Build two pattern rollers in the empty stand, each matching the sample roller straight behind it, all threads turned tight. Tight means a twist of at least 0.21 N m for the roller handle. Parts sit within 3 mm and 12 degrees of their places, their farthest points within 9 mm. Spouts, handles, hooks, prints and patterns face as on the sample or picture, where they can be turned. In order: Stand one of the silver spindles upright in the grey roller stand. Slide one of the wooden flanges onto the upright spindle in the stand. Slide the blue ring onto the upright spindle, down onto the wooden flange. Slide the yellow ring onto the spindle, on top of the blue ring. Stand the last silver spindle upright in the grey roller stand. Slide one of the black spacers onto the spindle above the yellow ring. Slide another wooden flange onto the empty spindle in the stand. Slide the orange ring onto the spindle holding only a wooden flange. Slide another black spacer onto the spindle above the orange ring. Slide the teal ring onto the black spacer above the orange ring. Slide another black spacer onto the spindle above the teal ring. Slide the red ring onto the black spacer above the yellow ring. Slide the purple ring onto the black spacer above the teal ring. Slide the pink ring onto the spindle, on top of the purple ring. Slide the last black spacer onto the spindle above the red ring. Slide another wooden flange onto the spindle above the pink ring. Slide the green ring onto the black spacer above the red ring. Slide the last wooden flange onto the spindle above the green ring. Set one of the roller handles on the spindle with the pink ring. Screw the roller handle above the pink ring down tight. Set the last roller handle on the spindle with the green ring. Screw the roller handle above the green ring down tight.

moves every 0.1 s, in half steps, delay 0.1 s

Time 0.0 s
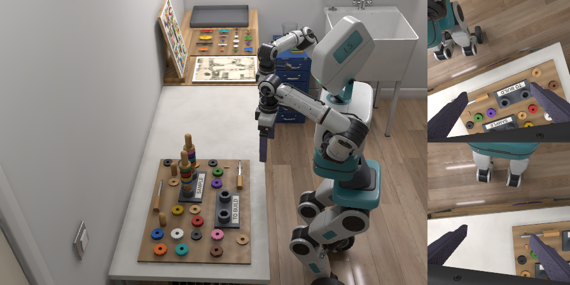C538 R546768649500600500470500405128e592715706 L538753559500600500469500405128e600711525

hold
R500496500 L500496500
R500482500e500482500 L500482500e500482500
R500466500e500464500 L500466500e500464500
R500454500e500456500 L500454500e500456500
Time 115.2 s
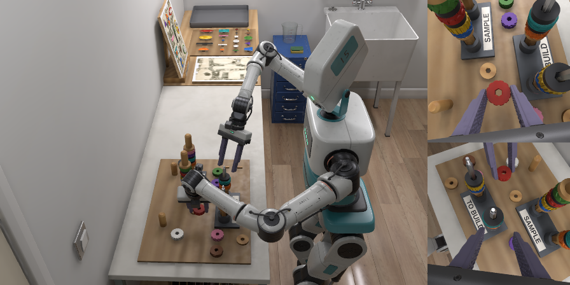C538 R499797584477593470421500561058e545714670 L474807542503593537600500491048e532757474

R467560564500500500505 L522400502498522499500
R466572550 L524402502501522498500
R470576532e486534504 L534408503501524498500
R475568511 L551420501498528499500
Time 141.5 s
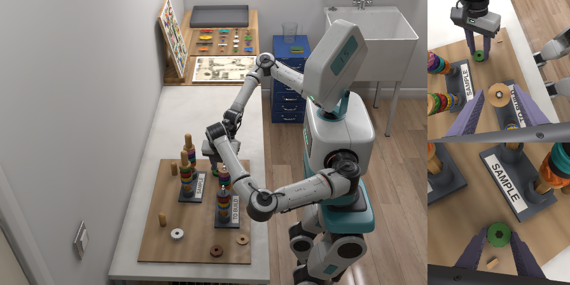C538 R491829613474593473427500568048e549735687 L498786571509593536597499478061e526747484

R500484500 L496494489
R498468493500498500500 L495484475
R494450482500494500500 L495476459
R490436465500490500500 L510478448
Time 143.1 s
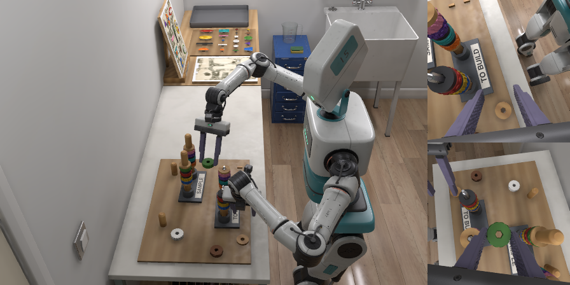C538 R485779567487593465406500534048e536718652 L515810527509593537597499478061e559757447

R543496408497484500500e492490441 L490564455
R542498415498486499500 L494548466499500502500
R538498427500486500500 L495530478
R529500443500490500500 L496516489
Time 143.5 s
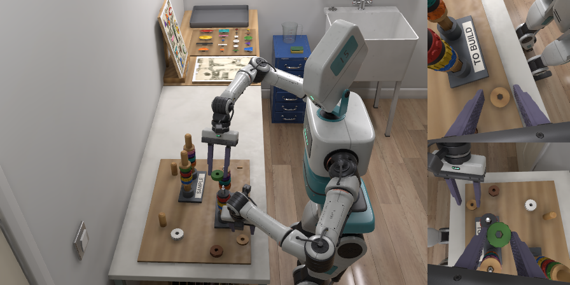C538 R493778550491593464403500525048e535717642 L514820520509593537597500478061e564758445

R518502463500494500500 L498506496
R511500481497496500500
hold
R500500500
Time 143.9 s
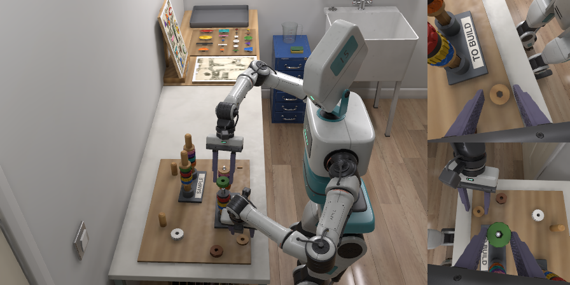C538 R497778543493593463402500520048e534717636 L514821519508593536597500478061e564758445

hold
hold
hold
R500508500 L502508501
R500518500 L502516501
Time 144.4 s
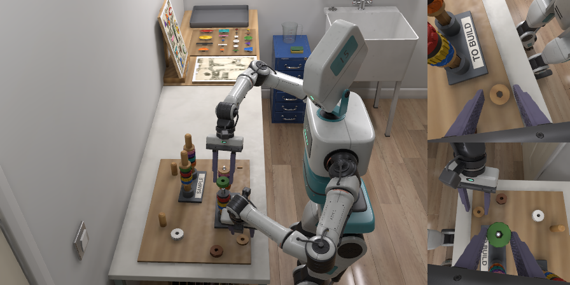C538 R497778543493593463402500520048e534717636 L514821519508593536597500478061e564758445

R500528500 L500526500
R499532502 L499530502
R499536502 L500528500
R500534500 L500520500500500500460
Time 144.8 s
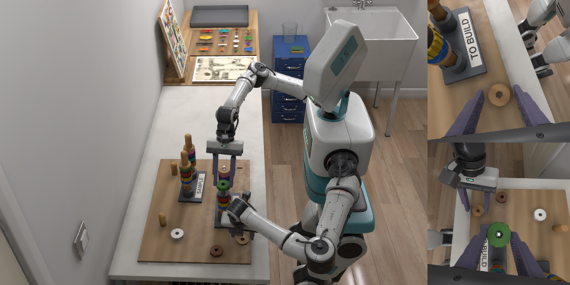C538 R497783543493593463402500520048e533719636 L514826519508593536597500478061e564760445

R500528500 L500510500500500500460
R500520500 L500506500500500500460
R500510500
R500504500 L500500500
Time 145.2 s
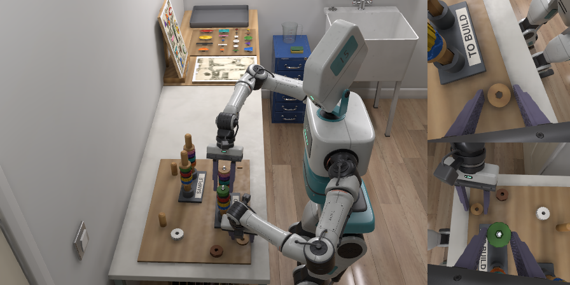C538 R496790543493593463402500520048e532722637 L514829519509593536597500478061e564760445

hold
hold
L500500500500500500460
L500500500500500500490
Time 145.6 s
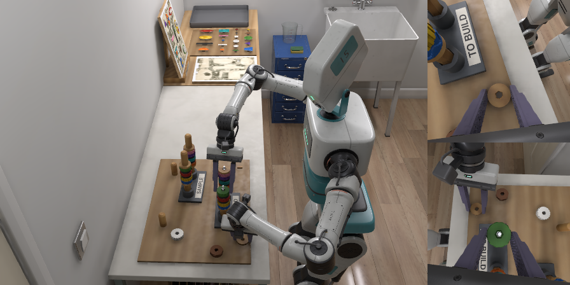C538 R496790543493593463402500520048e532722637 L514829519509593536597500478046e564760445

L500500500500500500490
L500500500500500500490
hold
hold
R500500500500500500515
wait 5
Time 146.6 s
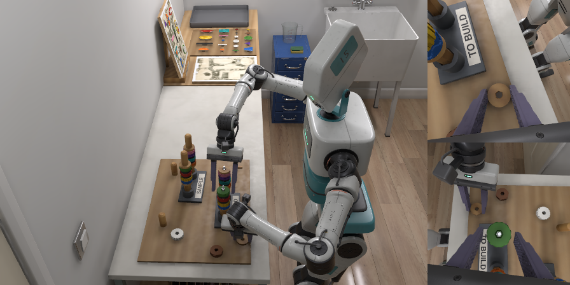C538 R496790543493593463402500520063e532722637 L514829519509593536597500478046e564760445

R500494500 L500494500
R500482500 L500484500
R499466510500496497500 L497466503500502500500
R498450530499490494500 L496446507500506500500
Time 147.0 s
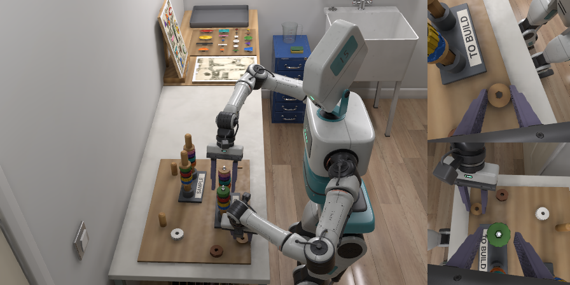C538 R497787543493593463402500520063e532721637 L514827519509593536597500478046e564760445

R496438551498486490497 L490426515500512500500
R493430567496480486500 L486412523500516500500
R490432578494478485500 L484404526500520500500
R486438585496482486500 L484402526498520499500
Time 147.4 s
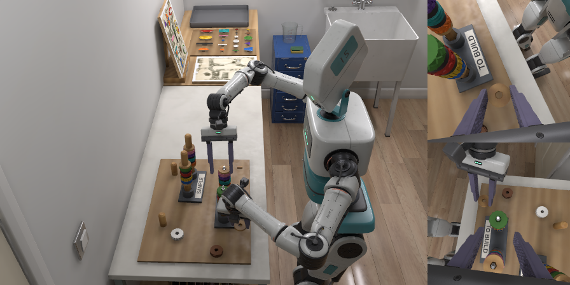C538 R495772557507591460401510505060e533721645 L511807523512593535594500466046e557757449

R480448590496490486500 L484402526498520499500
R470460592495496488500 L483402527500520500500e447464539
R463472594492502491496 L478410536501520498500
R460478594494506492500 L470422548500522500500
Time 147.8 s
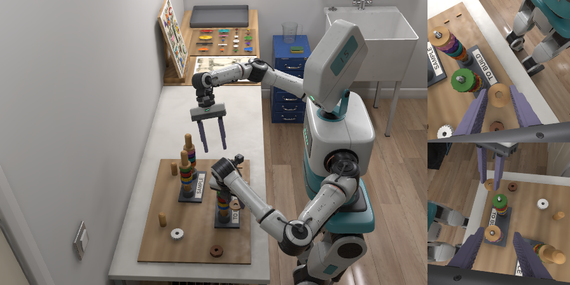C538 R490763575516589457402518500056e534722650 L507788528517593533589500454046e547752455

R458482597494508492500 L462442557500522500500
R459484596492510494500 L461468559500520500500e449458567
R456488593493510496497 L466490550500514500500e468460551
R451496592493510499500e498504499 L476498535500508503500e480478533
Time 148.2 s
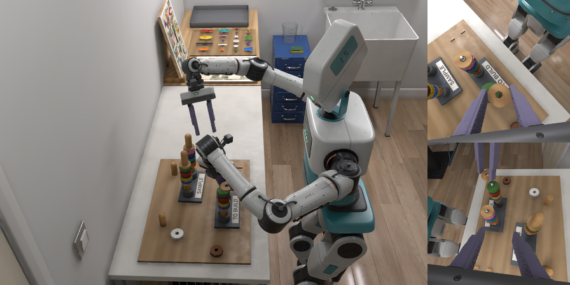C538 R480759596518585450403523505053e535724657 L500778540523593529580498440046e534744470

R445516582494510508500 L487502518500504503500
R438540568495512519500
R433562556495514525497
R433572543496514530500
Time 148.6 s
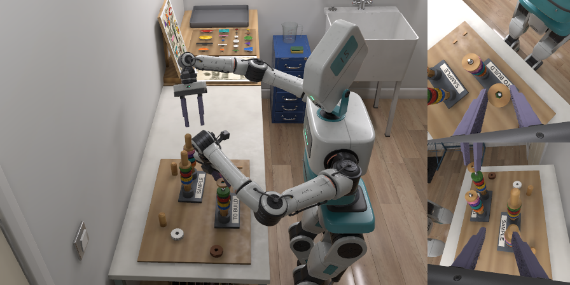C538 R466766614504583444402513513050e535729663 L497778544523593529579500438046e531741474

R433580533497514531500
R434582529496518530500
R435584516495522522497
R440586497494526510500
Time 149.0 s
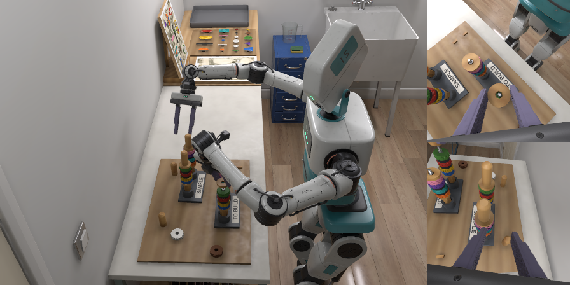C538 R451784620480579442404494526047e538739674 L497778544523593529579500438046e531741474

R448584478493528502500
R461574465492526494500
R472556468494522492500
R482536477497516495500
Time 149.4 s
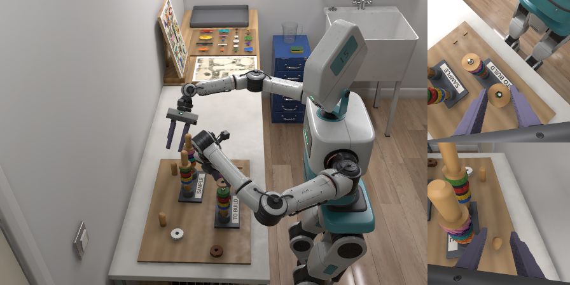C538 R443799615472577443409498542047e536746671 L497778544523593529579499438046e531741474

R492520488497508497500
hold
hold
hold
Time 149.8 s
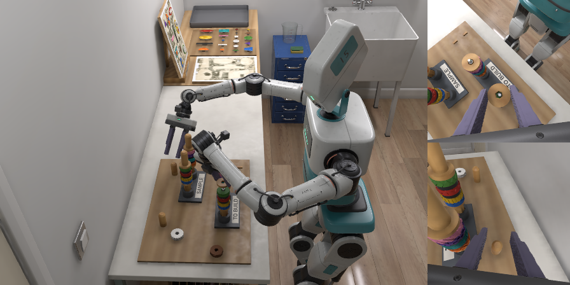C538 R441803613470576443412500547047e535749668 L497778544523593529579500438046e531741474

hold
hold
R499510502 L500510500
R499522502 L500520500
R499538502 L500526500
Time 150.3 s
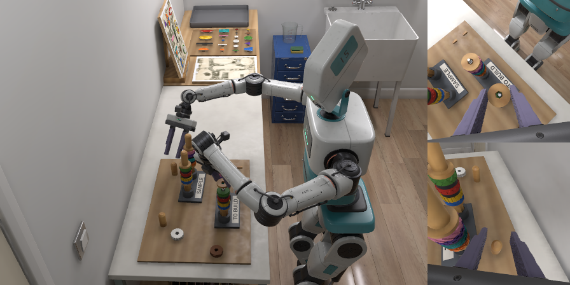C538 R441804613470576443412500547047e535749668 L497779544523593529579500438046e531742474

R499548502 L500528500
R500556500 L498526499
R500554500 L498522499
R500542500 L500512500
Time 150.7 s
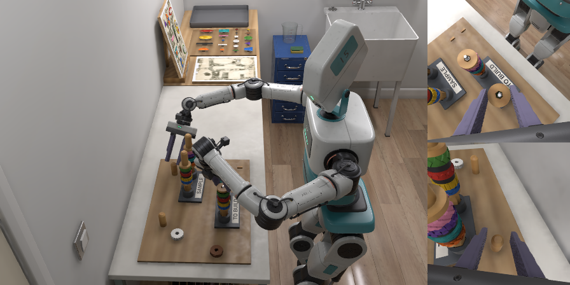C538 R441815613470576443411500547047e535755667 L497785544523593529579500438046e532744473

R500526500500500500460
R500512500502500501460 L500500500
R500506500501502498460
hold
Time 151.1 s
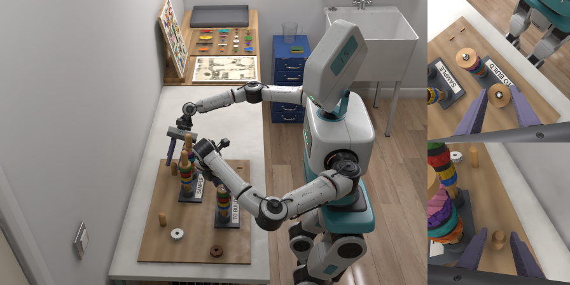C538 R441820613470577443412500547047e535758666 L497786544523593529579499438046e532745473

R500500500500500500461
hold
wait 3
L500500500500500500515
hold
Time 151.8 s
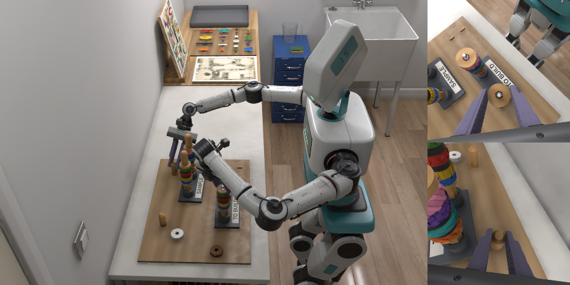C538 R441820613470577443412500547026e535758666 L497786544523593529579499438046e532745473

hold
hold
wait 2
R500494500 L498496496
R500484500 L492492488
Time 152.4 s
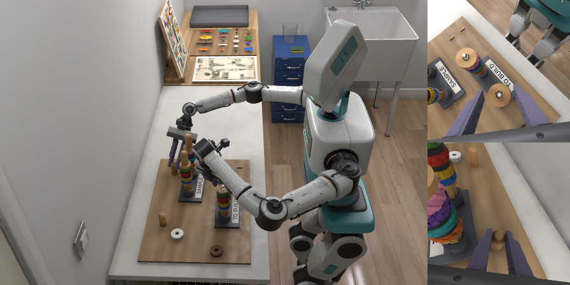C538 R441820613470577443412500547026e535758666 L497786544523593529579499438061e532745473

R506466508500496500500e504476511 L480486478500498500500
R517450520500492500500 L464480468501494498500
R529436537500486500500 L455486473501486498500
R541430550500480500500 L449504486501476498500
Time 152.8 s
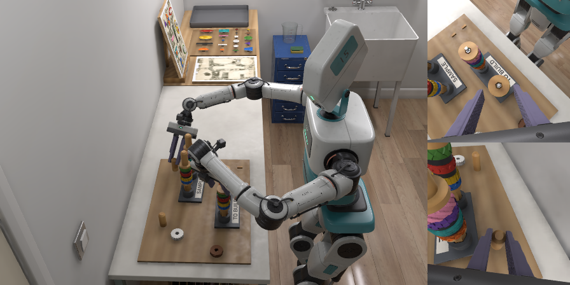C538 R444812616472577442410500543026e537752671 L491782538523593530581499441061e532743474

R551426558498478499500 L446518499500468500497
R555426556498476499500 L444524505502462501500
R564432538500474500500 L442524507503462500500
R580444510501470498500 L442524504503462500500
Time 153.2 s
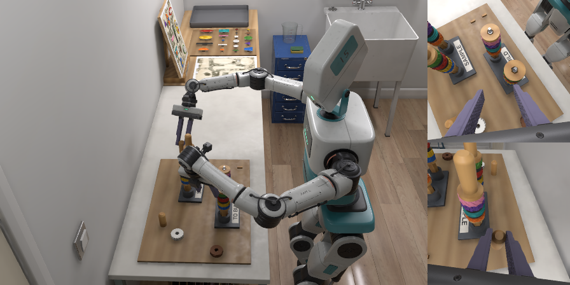C538 R453797627480576439405500530026e541747678 L481785538517592535591499459061e531744475

R589462481500470497500 L444524505504462501500
R591480454498472499500 L442522507503462503497
R590494437498476499500e528492529 L442524507502462501495
R586500431500476497500 L444524505504462501500
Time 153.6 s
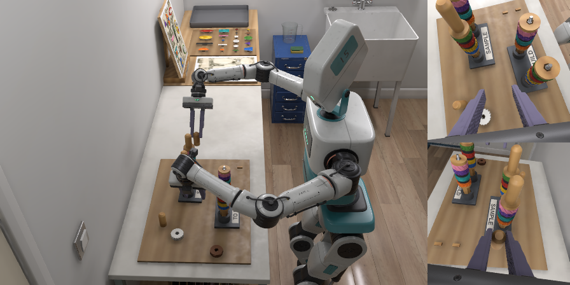C538 R471789624493577436400499510026e548744687 L468791539506591541599499487055e529747477

R585498430500476497500 L443524502504462501500
R580494426500476500500 L444522505503462503500
R570484423500476500500 L444524505502462501497
R557472417498474499500 L444524505503462503500
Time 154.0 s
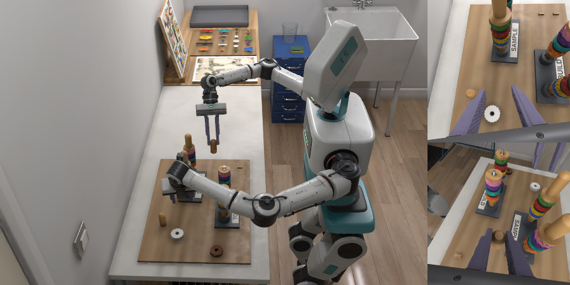C538 R492788607506577437400500490026e550742690 L455796540492590543598499519050e527749482

R536458413498474499500 L442524504503464503500
R518446410498476499500 L442524504503464503500
R508440413500478500500e449464426 L446522505503464503497
R501436415500478500500 L452520504502468504500
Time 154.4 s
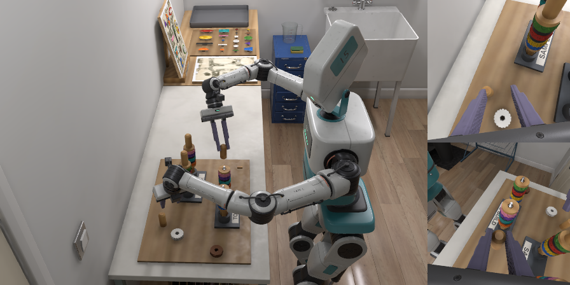C538 R499778588519577439404500471026e541737677 L442802541480589541589499546047e525751486

R500440419500480500500 L463514503500476503500
R499448429499482502500 L476510501500484500500
R499458445499486502500 L487504503502492501500
R501472464498490499500 L496500502500496503500
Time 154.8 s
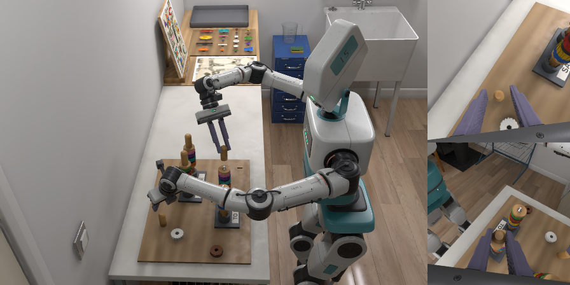C538 R499767573527577442409500459026e534732663 L435805541473589538581499559047e524751490

R501486480
L500500500
hold
hold
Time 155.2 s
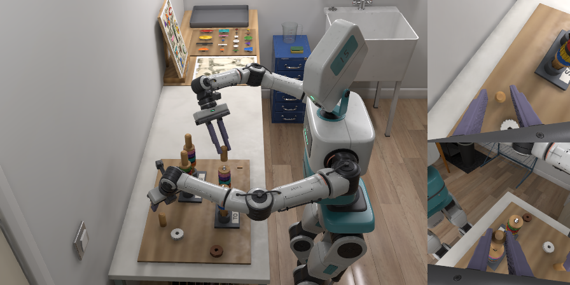C538 R499763568530576443411501454026e533730656 L435805542471588537580500560047e524751489

hold
R499508502
R499516502
R499526502
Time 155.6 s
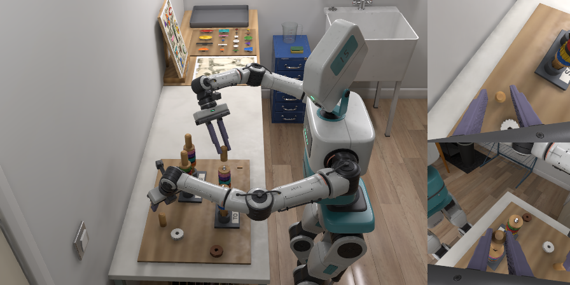C538 R499763568530576443411501455026e533730656 L435805542471588537580500560047e524751489

R500532500
R500528500
R499520502
hold
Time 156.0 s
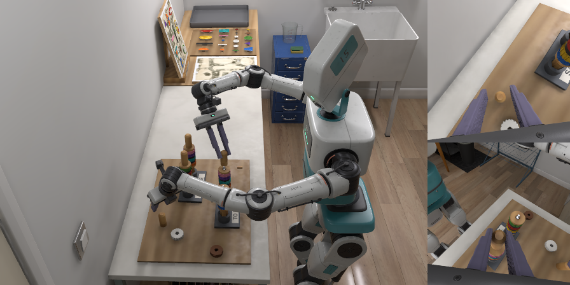C538 R499769568530576443411501455026e532734658 L435805542471588537580500560047e524751489

R500504500
hold
hold
R502504501
R500508500
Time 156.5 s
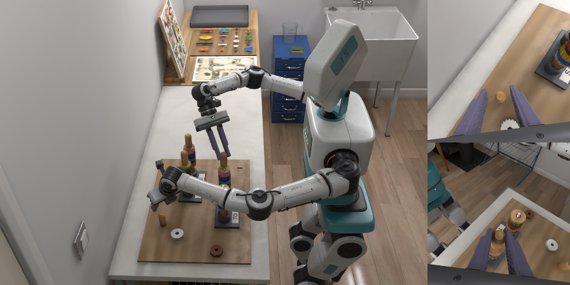C538 R499771568530576443411501455026e532734658 L435805541471588537580500560047e524751489

R500510500
R500510500
R500510500
R500508500
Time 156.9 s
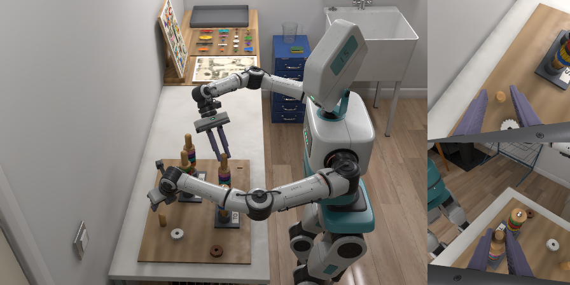C538 R499773568530576443411501455026e532736658 L435805541471588537580500560047e524751489

R500506500
R500502500
hold
hold
R500502500500500500518
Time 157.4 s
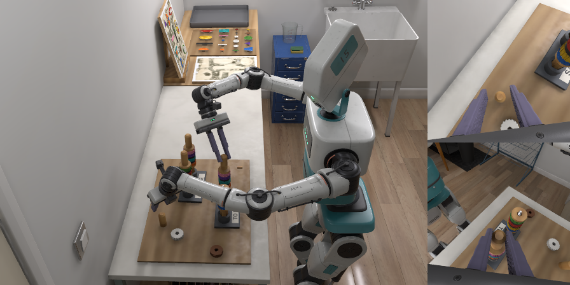C538 R499773569530576443411501455026e532736658 L435805542471588537580500560047e524751489

hold
hold
hold
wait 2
R500500500502500501500
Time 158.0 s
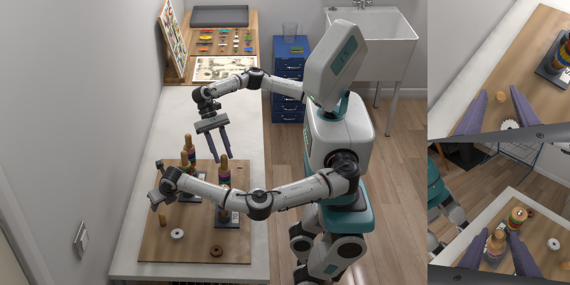C538 R499774569530577443411501455044e532736659 L435805542471588537580500560047e524751489

R500502500505500504500
R500504500510500506500
R499508502518500510500
R499510502525500513500e502460476
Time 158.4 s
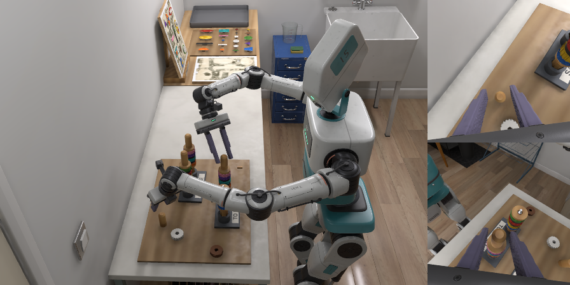C538 R499774569528579446411500455044e532734658 L435805542471588537580500560047e524751489

R497514503531500516500
R499514504534500515500
R499514504534500515500
R499514504533500517497
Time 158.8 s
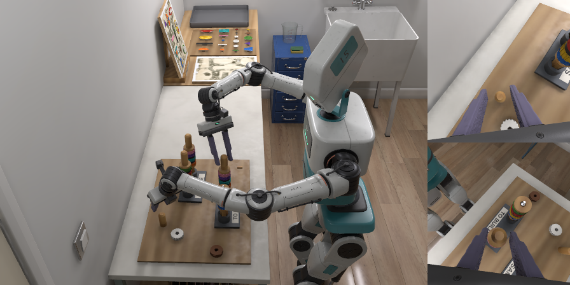C538 R499777569518592465411500455044e533726651 L435805541471588537580500560047e524752489

R497514503533500517497
R497514503531500516500
R497512503527500515500
R499508502521500512500
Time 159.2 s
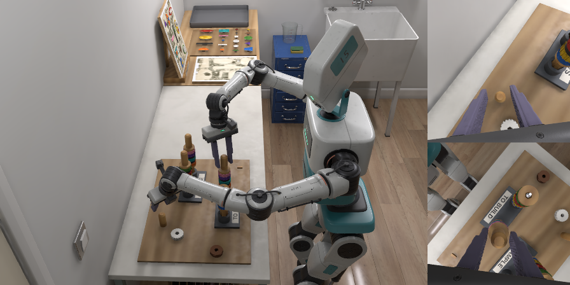C538 R498781570505599491411500455041e534718640 L435805541471588537580500560047e524752489

R500504503515500507500
R500502503507500504500
hold
hold
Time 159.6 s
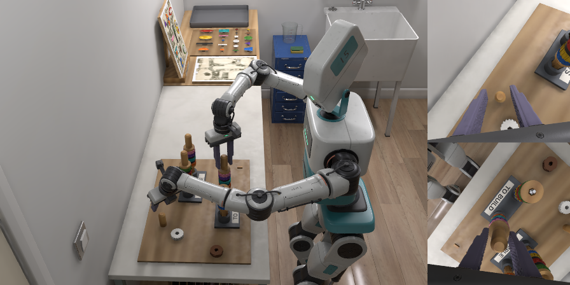C538 R498781570500600500411500455041e534716636 L435805541471588537580500560047e524752489

R501500498500500500460
hold
hold
hold
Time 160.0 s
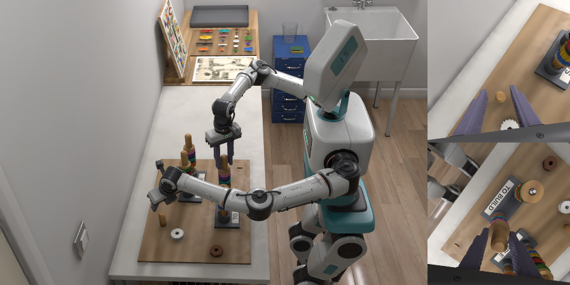C538 R498781570500600500411500455036e534716636 L435805542471588537580500560047e524752489

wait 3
R500502500
hold
hold
R500502500500542500500
R500502500500584500500
R500504500500600500500e509480495
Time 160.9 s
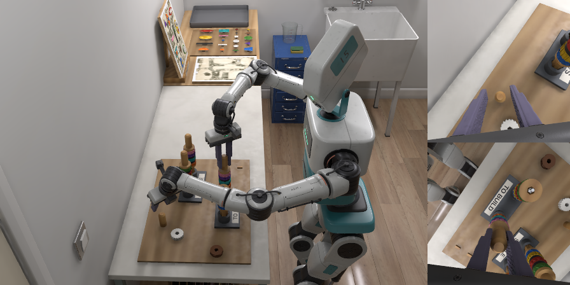C538 R498781570500600500406500466027e535716636 L435805542471588537580500560047e524752489

R500504500500602500500
R497502500500604500500
R497502500500602500500
R497502500500602500500
